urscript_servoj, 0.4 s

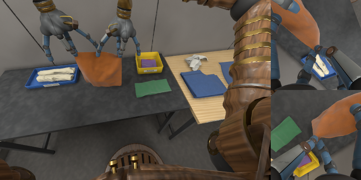R joints 35 110 -83 104 116 -81 60, 619 -13 295, -4 21 -98, 99 17 0, 0, tips 0 -5 181, 115 0 177, 0 13 183, -115 0 177. L joints 52 105 -72 107 -69 98 -110, 620 211 331, 0 -7 -100, -98 -18 1, 0, tips 0 7 180, 116 0 177, 1 -7 183, -115 0 177. Torso joints 265. Base. Head -10 54. Camera 109 -12 649, 58 -10 -81, -17 -99 0
servoj([0.6103, 1.9132, -1.4500, 1.8132, 2.0312, -1.4150, 1.0526]) # right
rq_move(255) # right
set_thumb([0.000, -0.005, 0.181]) # right
set_index([0.115, 0.000, 0.177]) # right
set_middle([0.000, 0.013, 0.183]) # right
set_ring([-0.115, 0.000, 0.177]) # right
servoj([0.9079, 1.8240, -1.2610, 1.8726, -1.2044, 1.7181, -1.9171]) # left
rq_move(255) # left
set_thumb([0.000, 0.007, 0.180]) # left
set_index([0.116, 0.000, 0.177]) # left
set_middle([0.001, -0.007, 0.183]) # left
set_ring([-0.115, 0.000, 0.177]) # left
set_torso([0.265])
set_base([0.000, 0.000, 0.0000])
set_head([-0.1725, 0.9424])

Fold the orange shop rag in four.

servoj([0.5304, 1.9206, -1.4352, 1.7724, 1.9668, -1.5585, 1.1160]) # right
set_thumb([0.000, 0.010, 0.173]) # right
set_middle([0.000, -0.010, 0.169]) # right
set_ring([-0.116, 0.000, 0.177]) # right
servoj([0.9016, 1.8191, -1.2939, 1.8714, -1.2380, 1.7243, -1.9413]) # left
set_thumb([0.000, -0.007, 0.172]) # left
set_index([0.116, 0.000, 0.176]) # left
set_middle([0.000, 0.015, 0.170]) # left
set_torso([0.266])
set_base([0.000, 0.000, 0.0004])
